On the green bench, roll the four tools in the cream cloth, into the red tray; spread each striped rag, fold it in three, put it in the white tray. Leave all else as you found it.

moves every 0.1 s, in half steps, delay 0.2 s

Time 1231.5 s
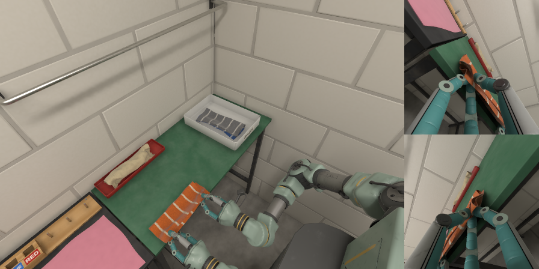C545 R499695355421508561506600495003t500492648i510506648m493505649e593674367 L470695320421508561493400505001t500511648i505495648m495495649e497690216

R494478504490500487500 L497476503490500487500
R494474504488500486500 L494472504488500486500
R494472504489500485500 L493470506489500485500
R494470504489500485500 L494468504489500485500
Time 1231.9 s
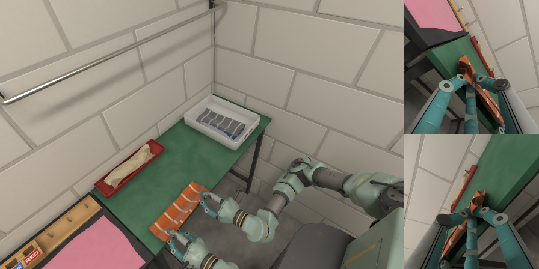C545 R498692356422517560513599490003t500492648i510506648m493505649e593672369 L470692320422517560486401510001t500511648i505495648m495495649e496689218

R493468506489500485500 L494468504489500485500
R493466506487500484500 L494468504487500486500
R493466506487502484500 L491466505487500486500
R492464503488504486500 L491464507488502486500
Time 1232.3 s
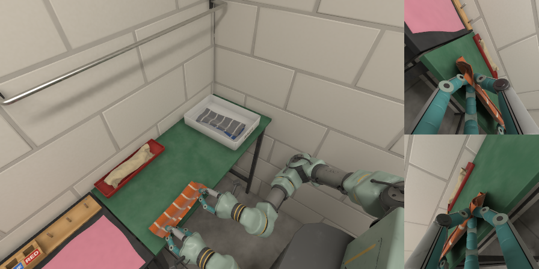C545 R497688357424528559522596483003t500492648i510506648m493505649e591668371 L468688321424528559477404517001t500511648i505495648m495495649e495688221

R493462501488504486500 L491462507489504485500e479482528
R493460501488504486500 L491460505489506485500
R491458501489504485500 L489458506489506485500
R490456502489504485500e465482500 L489458506488506486500
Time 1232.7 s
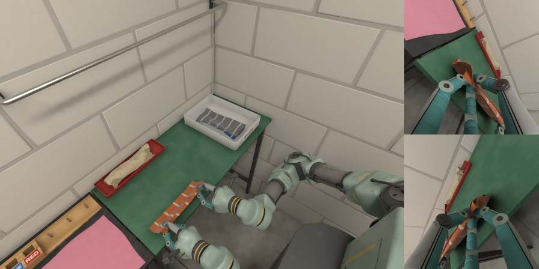C545 R495681358429540557531592475003t500492648i510506648m493505649e588666372 L467681323429540558468409525001t500511648i505495648m495495649e492686226

R490456502489504485500e463480500 L486456507488504486500
R490454502487504486500 L486454507487504486500
R490456502488504486500 L486456507488504486500
R493458501489504489500 L489458506490504487500
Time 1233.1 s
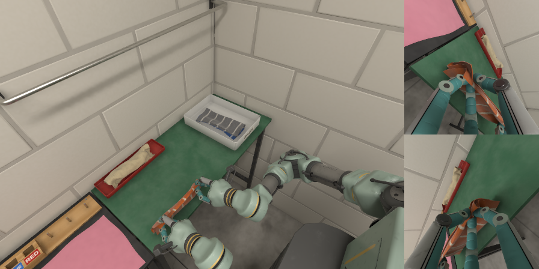C545 R494675358433549556538587468003t500492648i510506648m493505649e582664372 L464675324434549557463413532001t500511648i505495648m495495649e490683232

R494466500493504491500 L490466504491502490500
R496472500494504493500 L492472503494502493500
R498482499 L496482500
R500490500
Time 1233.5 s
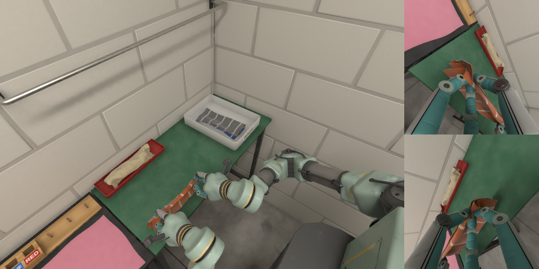C545 R492670359438556555542583463003t500492648i510506648m493505649e577662370 L463670325438556555458417537001t500511648i505495648m495495649e488680239

hold
hold
hold
hold
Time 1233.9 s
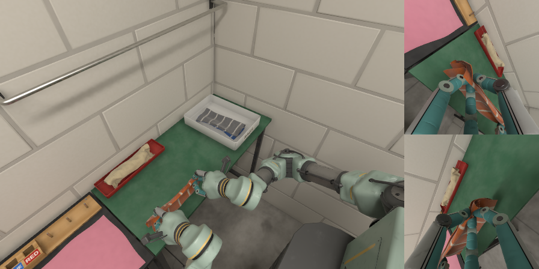C545 R492669359439557555542582462003t500492648i510506648m493505649e576661370 L462669325439557555458418538001t500511648i505495648m495495649e488679240

hold
hold
hold
hold
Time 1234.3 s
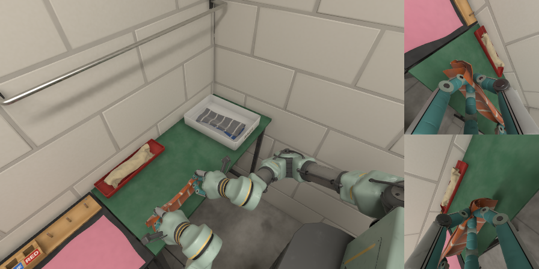C545 R492669359439557555542582462003t500492648i510506648m493505649e576661370 L462669325439557555458418538001t500511648i505495648m495495649e488679240

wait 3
Re496478514
Re493448532
R501496498e490424544
Re488412545
Re484410537
Re484408532
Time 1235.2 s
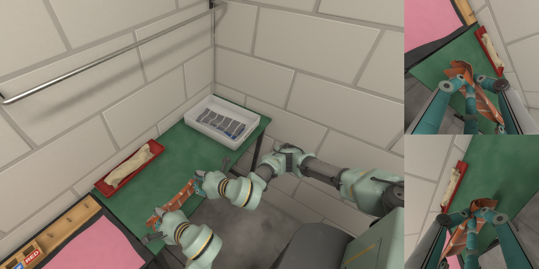C545 R492669359438557555542582462003t500492648i510506648m493505649e575651376 L462669325439557555458418538001t500511648i505495648m495495649e488679240

Re482406527
Re482404523
Re480402517
Re478406510
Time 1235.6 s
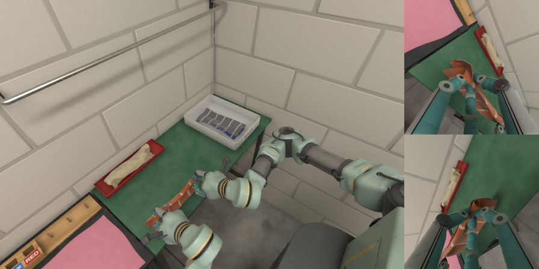C545 R492669359438556555542583462003t500492648i510506648m493505649e572636381 L462669325439557555458418538001t500511648i505495648m495495649e488679240

R503496497499500497500e473402502
Re475406498
Re473414491 L500496500499502497500
R502494494498504499500 L497492501
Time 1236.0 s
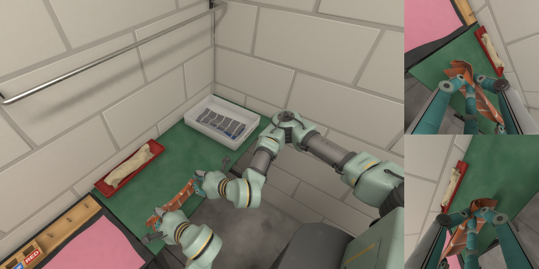C545 R492669359439557555543582462003t500492648i510506648m493505649e568619382 L462669325439557555458418538001t500511648i505495648m495495649e488679240

R503488493498508499500 L495488502499506497500
R505484489497512497500 L491486501496508498500
R506480485495514496500 L488482502496512498500
R505478483495518496500 L486478503494514498500
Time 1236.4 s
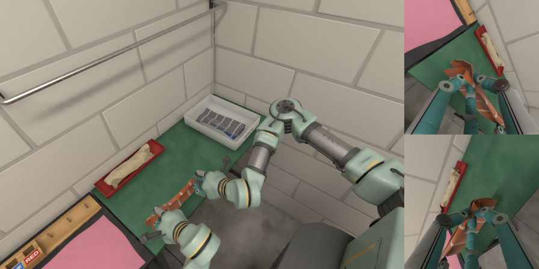C545 R492668358441558556542582460003t500492648i510506648m493505649e564611380 L461668326441558556457419540001t500511648i505495648m495495649e486678240

R506476481495520496500 L485474505495516496500
R506474481495522496500 L485474505495518496500
R507474479495522496500 L486474507495518496500
R506474481494522498500 L487474505495516496500
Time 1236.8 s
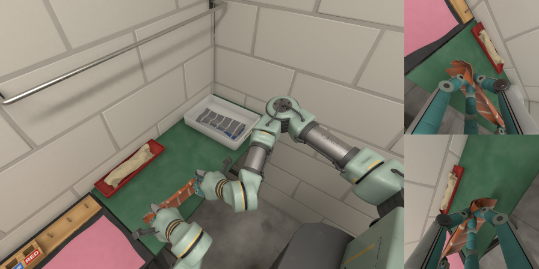C545 R493665356448561560539579454003t500492648i510506648m493505649e558606376 L459665327446561559459421545001t500511648i505495648m495495649e481673239

R507476479495520496500 L486474507495516496500
R507476479495520496500e474468474 L488474508495516496500
R504474480495520496500 L488476508495516496500
R504474480495522496500 L488474508495516496500
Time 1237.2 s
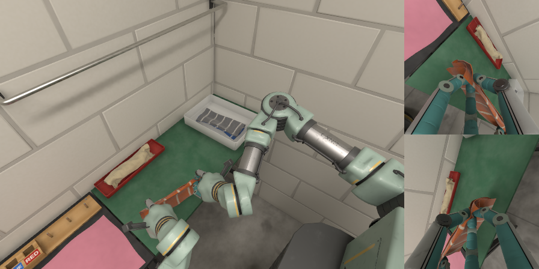C545 R494661353457564564535577447003t500492648i510506648m493505649e553599371 L457661328454564562462423551001t500511648i505495648m495495649e477668239

R502474479494522498500 L488474508495518496500
R504476480495522496500 L490474509494518498500
R504476480495520496500 L491476507494516498500
R503476482495518496500 L492476508497514497500
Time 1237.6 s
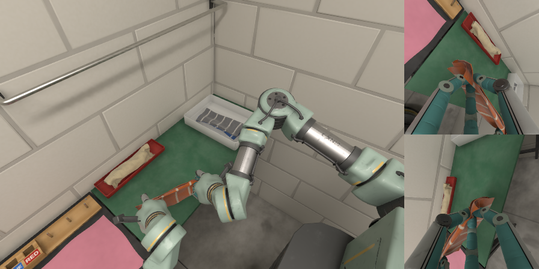C545 R495657349468567567528574439003t500492648i510506648m493505649e548592365 L454657330463567564467426558001t500511648i505495648m495495649e473662239

R503480484494516498500 L493478506497512497500
R502484486496512498500 L496482505497510497500e495486511
R502488490498510499500 L498486504498508499500e498492510
hold
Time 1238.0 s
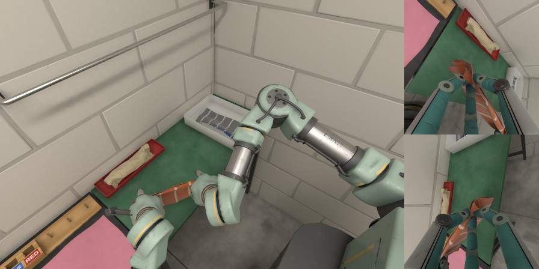C545 R495654347475569568524572435003t500492648i510506648m493505649e546586360 L453654331469569565470428562001t500511648i505495648m495495649e470658240

hold
hold
hold
hold
